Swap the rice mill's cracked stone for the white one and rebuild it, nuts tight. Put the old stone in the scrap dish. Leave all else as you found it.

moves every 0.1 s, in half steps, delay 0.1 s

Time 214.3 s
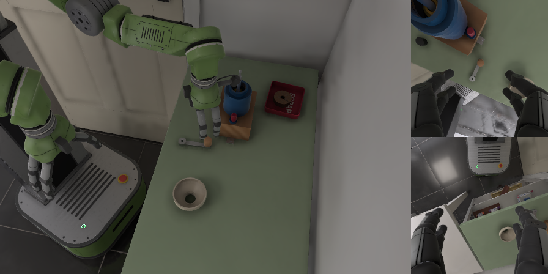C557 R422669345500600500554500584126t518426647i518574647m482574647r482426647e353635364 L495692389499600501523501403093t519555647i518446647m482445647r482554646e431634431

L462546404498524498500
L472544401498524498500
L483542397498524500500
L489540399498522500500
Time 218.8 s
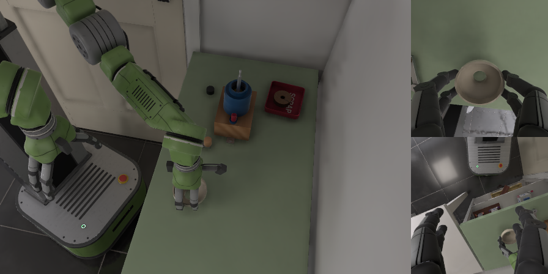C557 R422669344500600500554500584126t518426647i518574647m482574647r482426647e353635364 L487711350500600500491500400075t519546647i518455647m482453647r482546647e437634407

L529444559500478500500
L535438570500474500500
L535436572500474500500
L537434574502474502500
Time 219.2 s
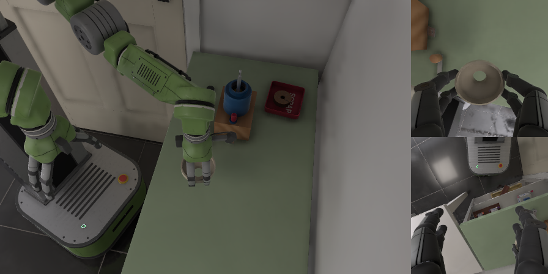C557 R422669344500600500554500584126t518426647i518574647m482574647r482426647e353635364 L494699362501600499507499400075t519546647i518455647m482453647r482546647e437634415

L537436574502474502500
L537436574502472500500
L535434574502472500500
L535434572502474500500
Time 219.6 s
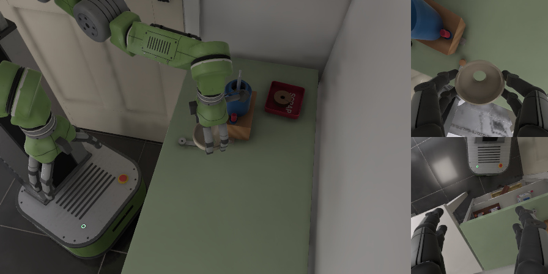C557 R422669344500600500554500584126t518426647i518574647m482574647r482426647e353635364 L502685378501600499527499404075t519546647i518455647m482453647r482546647e438631422

L537436574502474502500
L537436574502472502500
L537434572502472500500
L537434572502474500500
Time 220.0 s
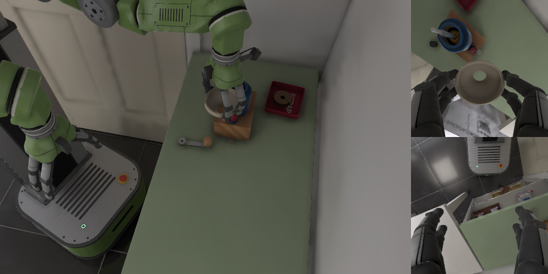C557 R422669345500600500554500584126t518426647i518574647m482574647r482426647e353635364 L509671394500600500546500411075t519546647i518455647m482453647r482546647e441625427

L535434572500474500500
L533436572500474500500
L533438570502476500500
L526460555502480500500e519464517
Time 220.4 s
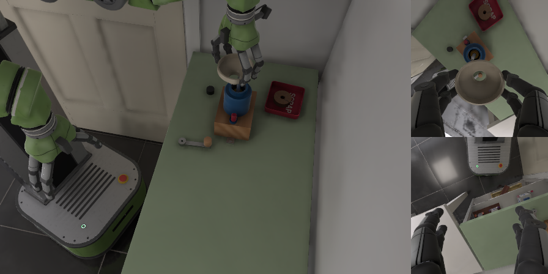C557 R423669345500600500554500584126t518426647i518574647m482574647r482426647e353635364 L517657409500600500562499422075t519546647i518455647m482453647r482546647e446617433

L518488539500486500500e511484513
L509514520500492500500
L500528506
L496522500
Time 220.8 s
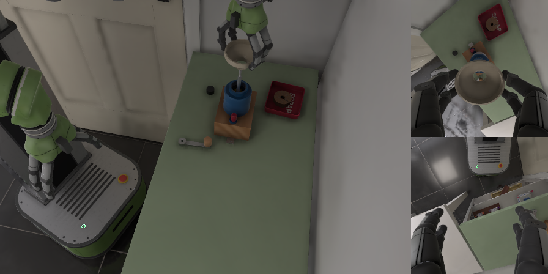C557 R423669345500600500554500584126t518426647i518574647m482574647r482426647e353635364 L521656416500600500569500428075t519546647i518455647m482453647r482546647e449613436

hold
hold
L498498500
hold
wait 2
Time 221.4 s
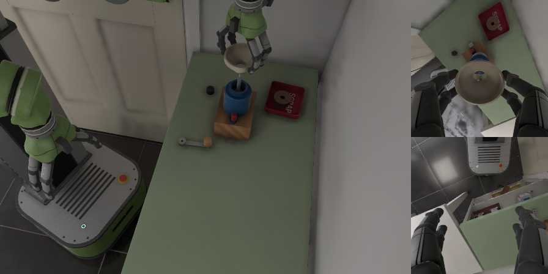C557 R423669345500600500554500584126t518426647i518574647m482574647r482426647e353635364 L521659416500600500569500428075t519546647i518455647m482453647r482546647e449615436

hold
hold
L496496500
hold
L496498500
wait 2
L498508502
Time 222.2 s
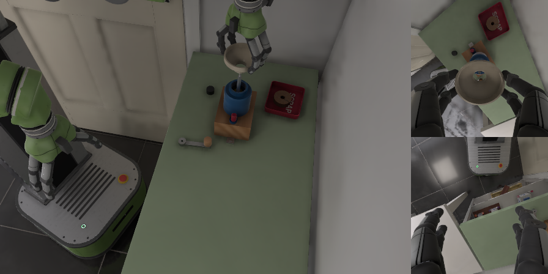C557 R423669345500600500554500584126t518426647i518574647m482574647r482426647e353635364 L521658416500600500569500428075t519546647i518455647m482453647r482546647e449615436

L498522504
L498540502
L498554502
L498560500
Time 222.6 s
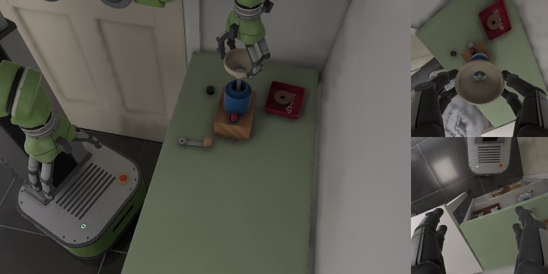C557 R422669345500600500554500584126t518426647i518574647m482574647r482426647e353635364 L521665416500600500569500427075t519546647i518455647m482453647r482546647e448618436

L498558500
L496546500
L496532500
L498522500
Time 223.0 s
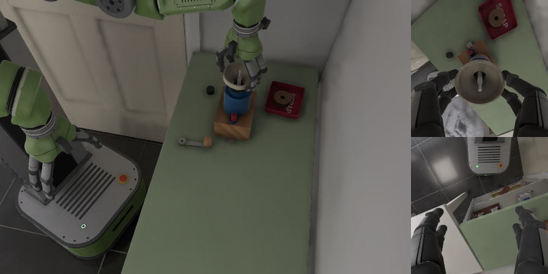C557 R423669345500600500554500584126t518426647i518574647m482574647r482426647e353635364 L521677416500600500569500428075t519546647i518455647m482453647r482546647e447625436

L498518502
L498508502
hold
hold
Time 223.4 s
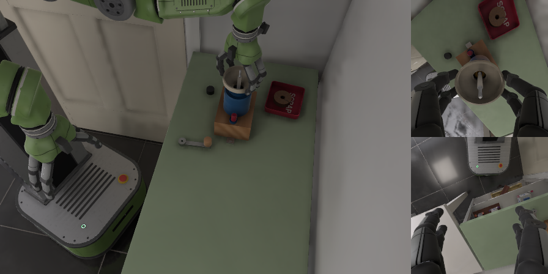C557 R422669345500600500554500584126t518426647i518574647m482574647r482426647e353635364 L521680417500600500569500428075t519546647i518455647m482453647r482546647e447627436

Lt500493500i500511500m500512500r500487500
Lt500501500i500500501m500500501r500500501
Li500499500m500499500r500501500
Lt500501500i500499500m500499500r500501500
Lt500502500i500498500m500498500r500502500
Lt500503500i500498500m500498500r500502500
Lt500507500i500492500m500494500r500506500
Lt500505500
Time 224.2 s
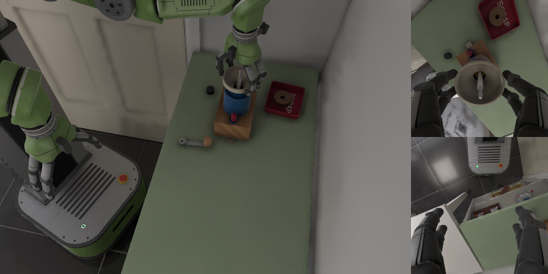C557 R423669345500600500554500584126t518426647i518574647m482574647r482426647e353635364 L521680417500600500569500428082t519550647i518452647m482450647r482550647e447628436

hold
L498496500i500498499m500499499
L498484500t499500500
L496468498
